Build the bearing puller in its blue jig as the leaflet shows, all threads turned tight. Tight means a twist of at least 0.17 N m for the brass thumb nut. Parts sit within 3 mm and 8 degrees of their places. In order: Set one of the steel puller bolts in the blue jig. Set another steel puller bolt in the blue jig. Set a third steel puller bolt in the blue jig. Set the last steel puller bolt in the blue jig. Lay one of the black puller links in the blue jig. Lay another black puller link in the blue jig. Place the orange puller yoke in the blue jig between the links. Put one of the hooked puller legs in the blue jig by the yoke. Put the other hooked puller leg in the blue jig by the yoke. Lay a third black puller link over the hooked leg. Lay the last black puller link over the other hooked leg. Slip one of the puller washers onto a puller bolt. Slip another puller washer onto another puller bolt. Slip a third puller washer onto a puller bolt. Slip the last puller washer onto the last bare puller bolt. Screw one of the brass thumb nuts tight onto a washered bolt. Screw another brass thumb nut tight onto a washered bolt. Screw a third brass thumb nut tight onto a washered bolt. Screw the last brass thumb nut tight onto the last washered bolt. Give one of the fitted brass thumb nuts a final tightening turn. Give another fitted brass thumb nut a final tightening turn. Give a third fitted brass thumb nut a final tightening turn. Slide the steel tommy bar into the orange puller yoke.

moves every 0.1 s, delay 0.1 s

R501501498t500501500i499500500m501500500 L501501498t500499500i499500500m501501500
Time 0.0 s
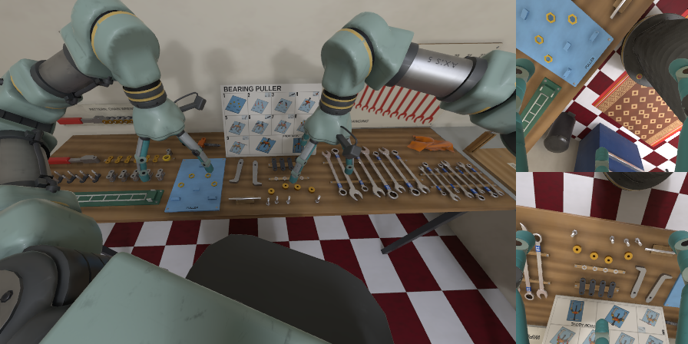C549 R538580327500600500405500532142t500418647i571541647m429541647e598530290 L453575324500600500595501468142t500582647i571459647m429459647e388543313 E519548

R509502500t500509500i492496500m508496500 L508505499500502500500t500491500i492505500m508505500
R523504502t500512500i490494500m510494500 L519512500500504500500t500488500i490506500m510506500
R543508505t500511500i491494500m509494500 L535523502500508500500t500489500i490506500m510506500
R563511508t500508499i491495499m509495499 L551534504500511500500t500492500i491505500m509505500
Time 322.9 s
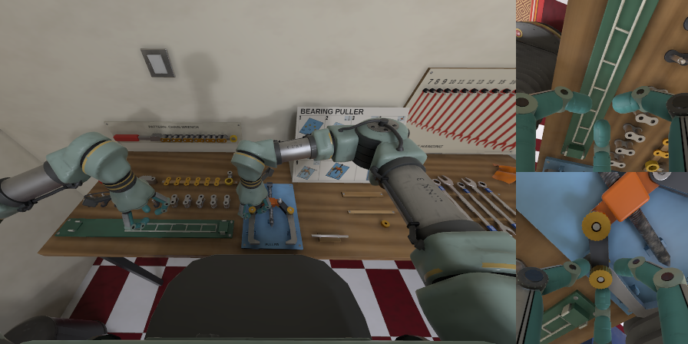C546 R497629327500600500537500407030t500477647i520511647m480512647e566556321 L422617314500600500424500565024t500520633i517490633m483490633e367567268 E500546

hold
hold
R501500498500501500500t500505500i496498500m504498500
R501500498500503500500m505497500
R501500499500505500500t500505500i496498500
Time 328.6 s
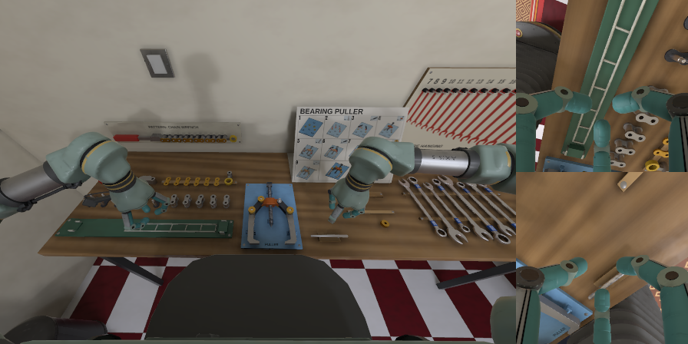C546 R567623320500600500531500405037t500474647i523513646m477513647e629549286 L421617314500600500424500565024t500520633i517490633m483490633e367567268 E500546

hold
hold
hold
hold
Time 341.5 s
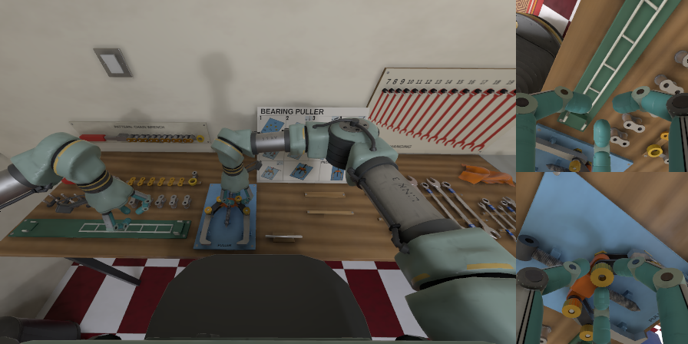C546 R484628338500600500520500402030t500477647i520511647m480511646e552556321 L408617313500600500412500548024t500520633i517490633m483490633e362564257 E500546

R501500498500418500500
R501500498500419500500
R502500499500419500500
R502500498500419500500
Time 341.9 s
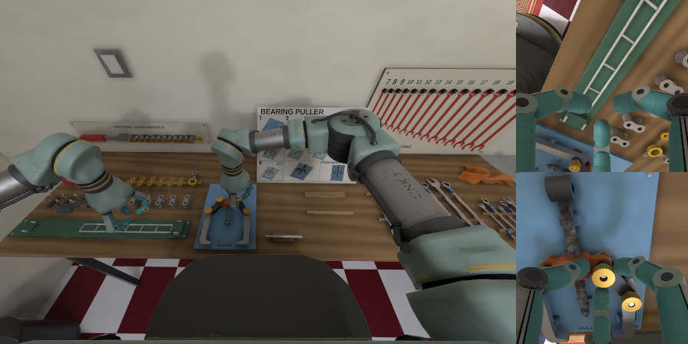C546 R483628338500600500588500453031t500477647i520511647m480511646e551551321 L408617313500600500412500548024t500520633i517490633m483490633e362564257 E500546

R501500499500419500500
R501500498500419500500
R501499498500419500500e494498499
R501500498500418500500
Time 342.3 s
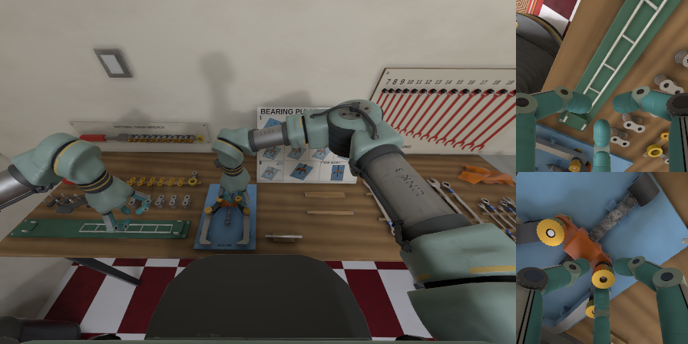C546 R484628338500600500593500537031t500477647i520511647m480511646e549547321 L408617313500600500412500548024t500520633i517490633m483490633e362564257 E500546

R501500498500418500500
R501500499500418500500
R501500498500419500500
R501500498500419500500
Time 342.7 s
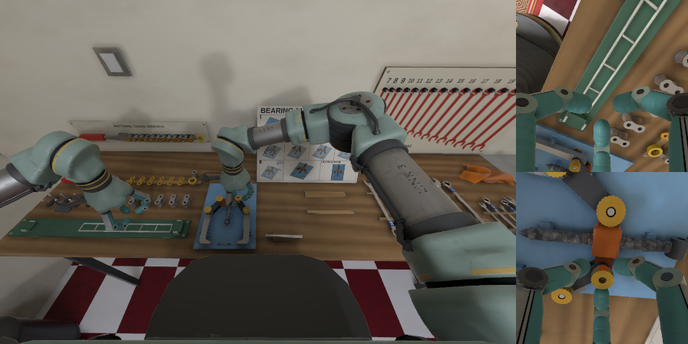C546 R484627338500600500530500595031t500477647i520511647m480511646e549543320 L408616313500600500412500548024t500520633i517490633m483490633e363564257 E500546

R502500498500419500500
R501500498500423500500
R502500498500443500500
R501500498500466500500
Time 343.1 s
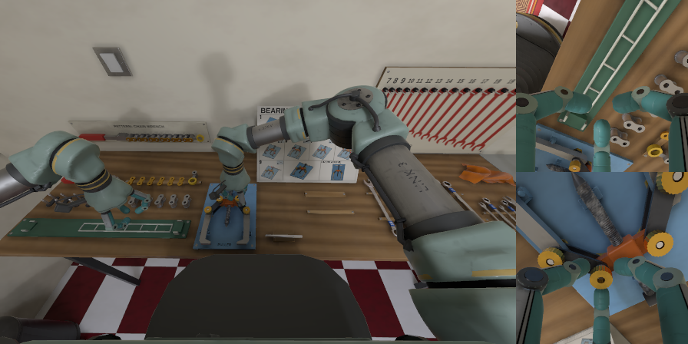C546 R484627338500600500447500585031t500477647i520511647m480511646e548541320 L408616313500600500412500548024t500520633i517490633m483490633e363564257 E500546

hold
hold
hold
hold
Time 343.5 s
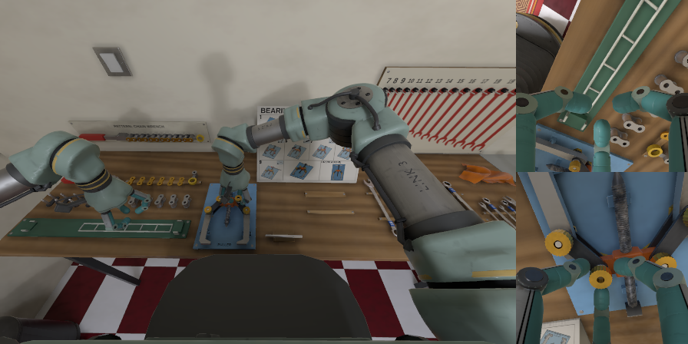C546 R484627338500600500425500566031t500477647i520511647m480511646e547540320 L408616313500600500412500548024t500520633i517490633m483490633e363564257 E500546

R501500498500502500500t500505500i495498500m503499501
R501500498500503500500t500506500m504498501
R501500498500505500500i495497499m504498500
R501501498500509500500t500506500i495497500m505497500
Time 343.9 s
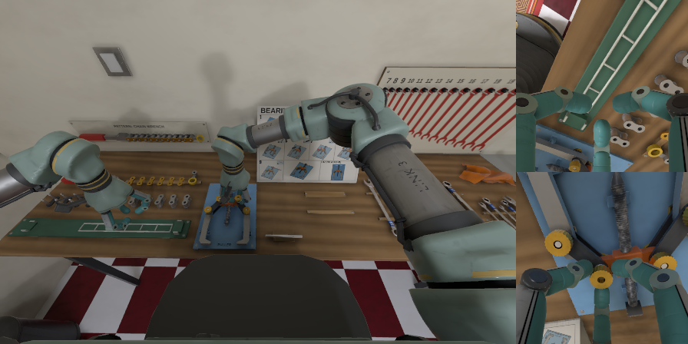C546 R484627338500600500426500567024t500481647i517510647m482510647e547540320 L408616313500600500412500548024t500520633i517490633m483490633e363564257 E500546

R501501498500528500500t500500499i495497499m501499499
R501501498500550500500t500503498i497499498m504498498
R501501498500567500500t500507497i493497496m509495496
R502501498500576500500t500509496i492496495m511493494
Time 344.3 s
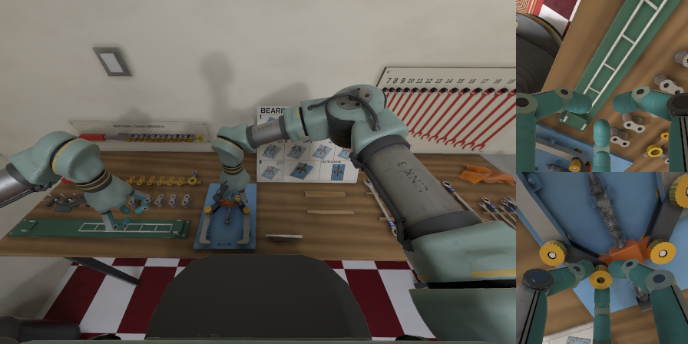C546 R483627338500600500451500587021t500481647i515508647m482511647e547540320 L408616313500600500412500548024t500520633i517490633m483490633e362564257 E500546

R502500498500579500500t500508497m510492495e501516502
R502500498500580500500t500508496i490496495m511491494
R501500498500580500500t500509497i488496495m512490494
R501500498500581500500t500510496i487495494m513489493
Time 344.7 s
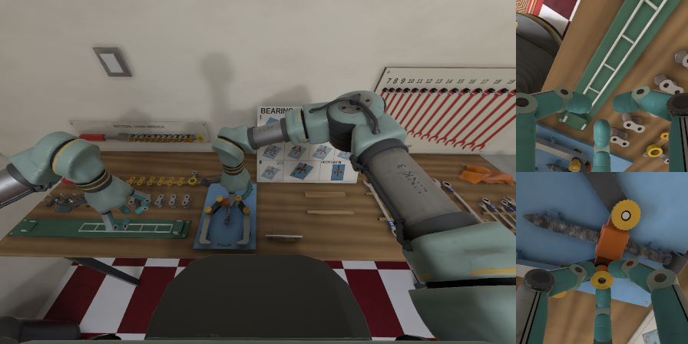C546 R484628338500600500532500595020t500483646i515507646m484511647e549543320 L408616313500600500412500548024t500520633i517490633m483490633e363564257 E500546

R501500497500581500500
R501500497500581500500
R501500497500580500500t500509496i486496494m512489493e501518501
R501500497500580500500
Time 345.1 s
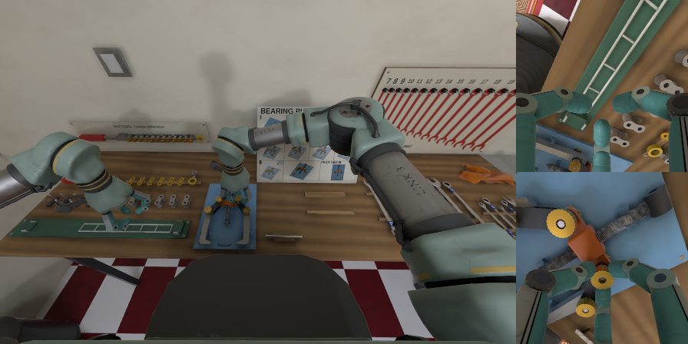C546 R484628338500600500593500537019t500484647i515508646m484511647e550546320 L408616313500600500412500548024t500520633i517490633m483490633e362564257 E500546

R501500497500580500500
R501500497500580500500
R501500496500580500500 L501500498
R500500496500580500500
